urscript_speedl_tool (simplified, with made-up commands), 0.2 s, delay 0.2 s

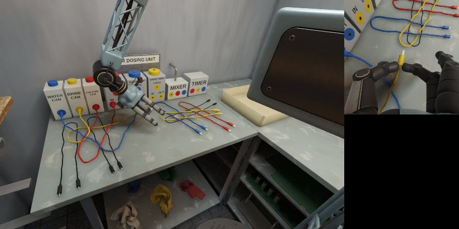R -103 455 686, 51 80 33, 67 -13 -73, 5, tips 0 -18 161, 30 95 176, 0 10 160, -30 104 173. Camera 1332, 4 56 83, 100 -7 0

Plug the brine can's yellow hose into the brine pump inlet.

speedl(in_tool([0.100, 0.012, 0.089, 0.66, 0.14, -0.89]), a=5)
rq_move(255)
set_thumb([0.000, 0.000, 0.000])
set_index([0.000, 0.000, 0.000])
set_middle([0.000, 0.000, 0.000])
set_ring([0.000, -0.008, 0.004])
